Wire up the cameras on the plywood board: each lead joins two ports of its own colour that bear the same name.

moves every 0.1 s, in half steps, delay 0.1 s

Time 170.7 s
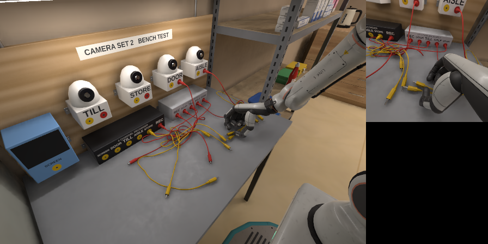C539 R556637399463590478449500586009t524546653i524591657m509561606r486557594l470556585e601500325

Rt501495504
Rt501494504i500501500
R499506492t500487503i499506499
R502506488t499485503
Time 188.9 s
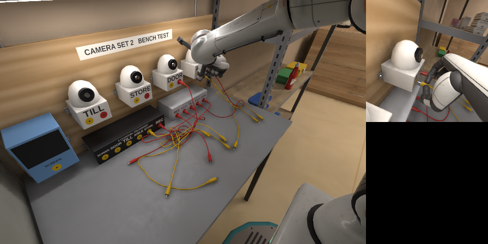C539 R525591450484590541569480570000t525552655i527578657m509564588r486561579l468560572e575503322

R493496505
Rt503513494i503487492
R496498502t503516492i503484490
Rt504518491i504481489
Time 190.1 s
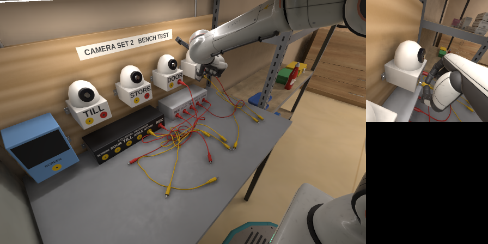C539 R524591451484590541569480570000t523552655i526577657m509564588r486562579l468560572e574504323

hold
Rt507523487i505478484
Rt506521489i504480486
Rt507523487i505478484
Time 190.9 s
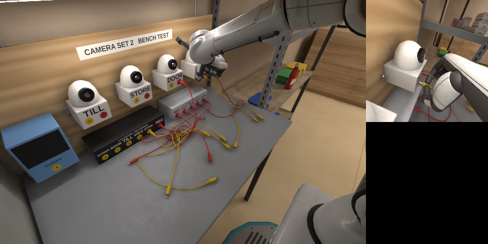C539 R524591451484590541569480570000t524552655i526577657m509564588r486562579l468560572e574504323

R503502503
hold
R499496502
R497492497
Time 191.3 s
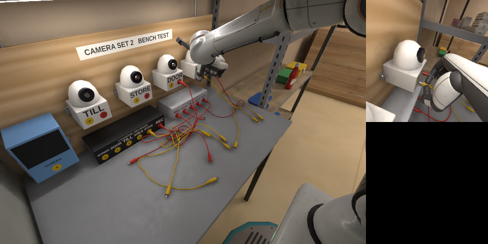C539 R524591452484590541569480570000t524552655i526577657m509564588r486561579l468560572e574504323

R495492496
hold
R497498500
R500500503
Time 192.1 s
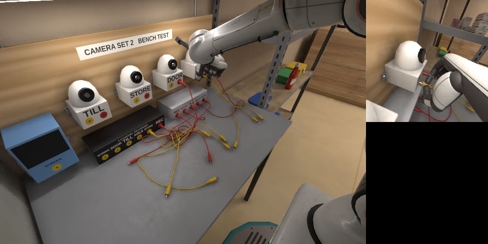C539 R524591451484590541569480570000t524552655i526577657m509564588r486561579l468560572e574504323

hold
R501494498498500499500
R498490499497500497500
R496490499495502496500
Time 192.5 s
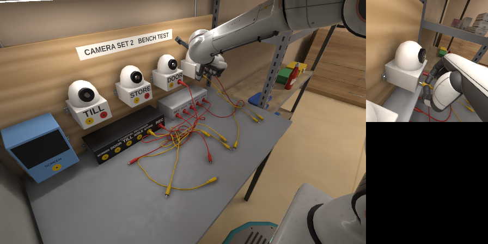C539 R523590452484590540568480570000t524552655i526577657m509564588r486561579l468560572e574504323

R492490501
R489494504502498501500
R488496508503496505500
R486494511502500501500
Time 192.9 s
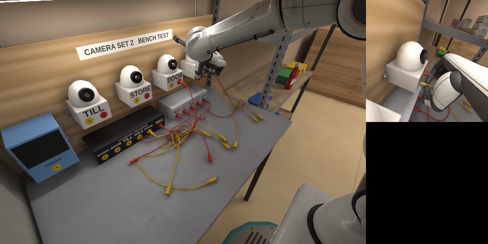C539 R523590452486591539568480570000t524552655i526578657m509564588r486561579l468560572e573505324

R482490509497504497500
R484494507498502499500
R489500507505496504500t505526485
hold
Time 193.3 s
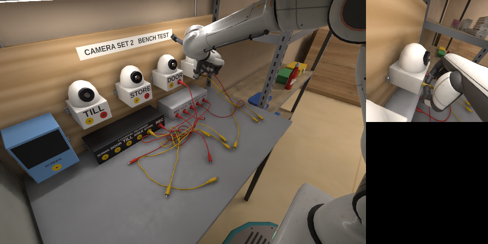C539 R521589453487592538569481570000t523552655i526578657m509564588r486561579l468560572e571506326

hold
R497498500t504521489i504480487
R501498498t502508496i502492496
R501498498t500499500i499500500
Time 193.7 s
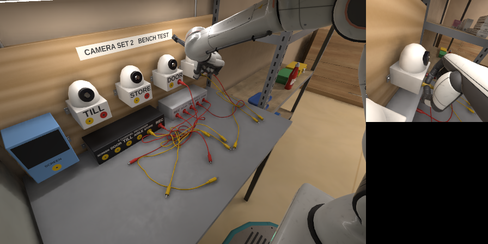C539 R521589453485590540568480570000t523552655i526578657m509564588r486561579l468560572e572506325

R501496496i499501500
R509488486500496500500t500498500i500502500
R522478474500492500500t500497500i500502500
R537472458503484497500t500495500i499506499m500499502r500499501l500499501
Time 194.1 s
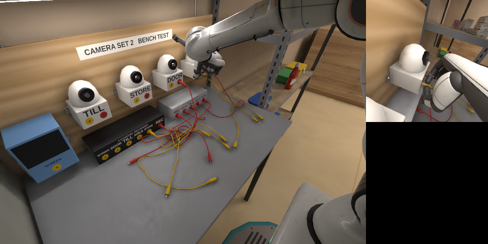C539 R521588452485590540567480571000t523551655i526580658m509564588r486561579l468560572e573504324

R545474449504474495500t501492500i499510499m500499508r500498506l501498505
R546484447504468493500t501495500m500497511r500498505l501498504
R546492447503466490500m500498511r500498509l501498507
R540500448502466491500m500500508r500500506l501499505
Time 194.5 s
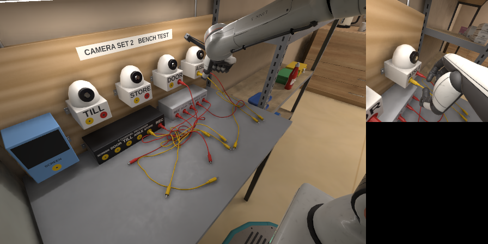C539 R530583442481590539553476581011t524544655i525589657m509562596r486559584l469557576e585496311

R537504448502464491500m500500503r500501505l500500504
R532508451502464491500m500501503r500500503l501500502
R528510453502466491500r500498503l500500502
R521514452500466490500r500499502l501500502
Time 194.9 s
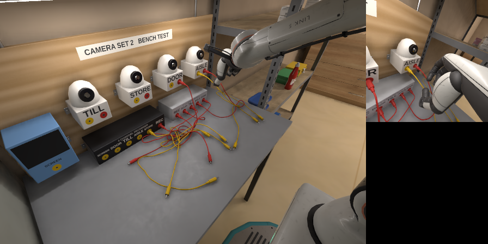C539 R538585431478591536527470592012t524543655i525590657m509561604r486559591l469556582e596493297

R515518453499464492500r500499502
R510518456499466492500l501499501
R506520458499466492500l500499501
R499522460496464492500
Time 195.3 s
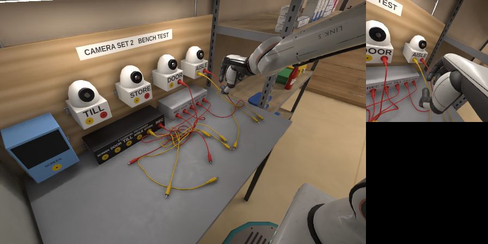C539 R541588420476592530499469595012t524543655i525590657m509562605r486557594l470556584e601492288

R496524463496464492500
R494526467496466492500
R492528465495466493500
R489526466494464495500
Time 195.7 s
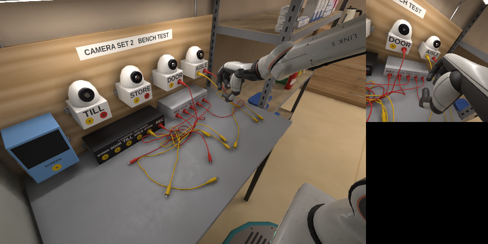C539 R540592412476594523475471592012t524543655i525590657m509562605r486557594l469555584e602492285

R490524468492464494500
R488524470492464494500
R488524470492464494500
R486524470491464495500
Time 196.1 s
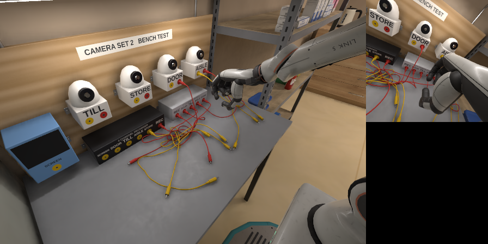C539 R537599403477597511446477581012t524543655i525590657m509562605r486557594l469555584e601492288

R486524470491466495500
R487524471490464497500
R486522473490464497500
R486522473490466497500
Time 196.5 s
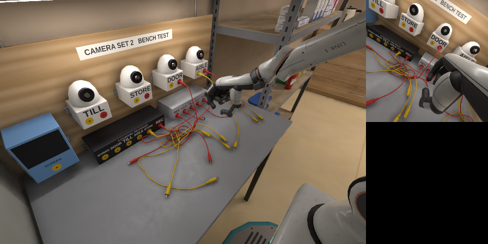C539 R535605396479598500425484564012t524543655i525590657m509562605r486557594l469555584e599492295

R486524470488466498500
R486524470487466497500
R484526472487466497500
R484526472486466499500
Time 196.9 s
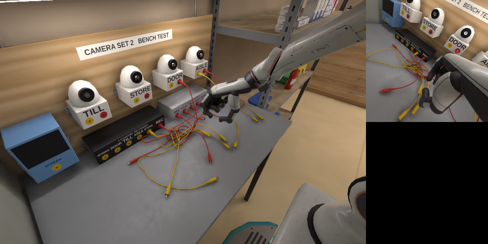C539 R532610388484598487410491543012t524543655i525590657m509562605r486557594l469555584e597494305

R486526470486466499500
R484528469486466499500
R483530468484466497500
R485532467484468497500
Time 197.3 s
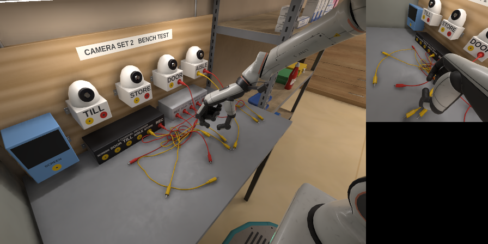C539 R529616381491596474402496518012t524543655i525590657m509562605r486557594l469555584e592497316

R485536467481468498500
R487544466480470496500
R487548466483474496500
R492532478488486498500
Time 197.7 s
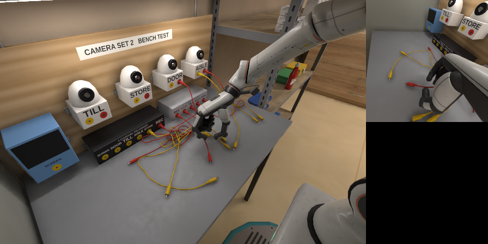C539 R526624373502592461400500494012t524543655i525590657m509562605r486557594l469555584e586503329

hold
hold
R503498500500500500500
hold
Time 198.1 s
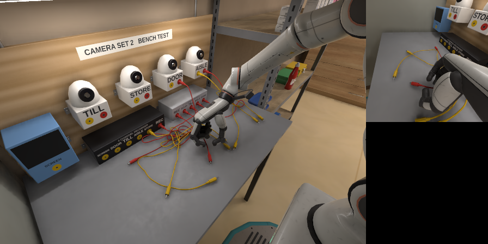C539 R525628370505590456401500488012t524543655i525590657m509562605r486557594l469555584e583507333

hold
R498506480502494501500
R496516461502486501500
R494520454500484500500
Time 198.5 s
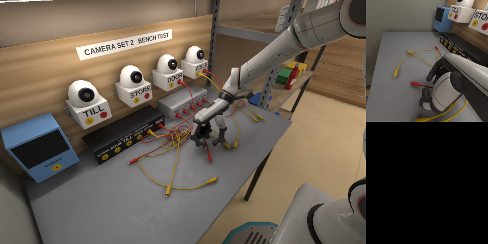C539 R525629369506590457401500486012t524543655i525590657m509562605r486557594l469555584e583507333

R496518458500486500500
R499520473500492500500
R500520490
R501520498
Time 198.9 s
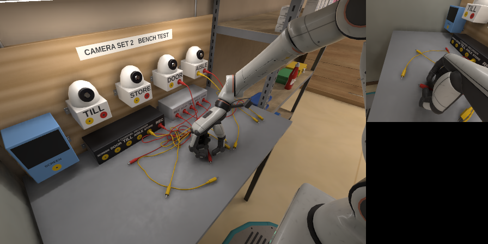C539 R524634360511590458403500476012t524543655i525590657m509562605r486557594l469555584e580507333

R501516498
R501508498
hold
hold
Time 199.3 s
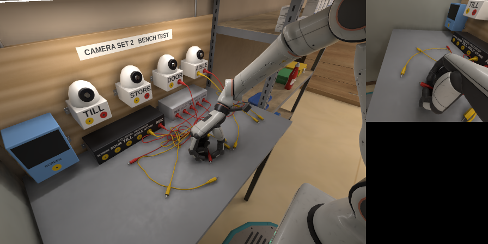C539 R524637360511590458403500476012t524543654i525590656m509562605r486557594l469555584e579508335

Rt500504500i500495500
hold
Rt500504500i500495500
Ri500496500
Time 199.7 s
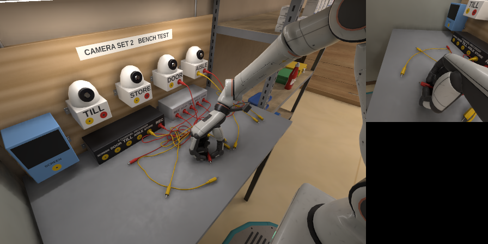C539 R524637360511590458403500476007t525546654i525586656m509562605r486557594l469555584e579508335

Rt499502500i500496500
Rt499503500i500496500
Rt499503500i500496500
Rt500504500i501496500
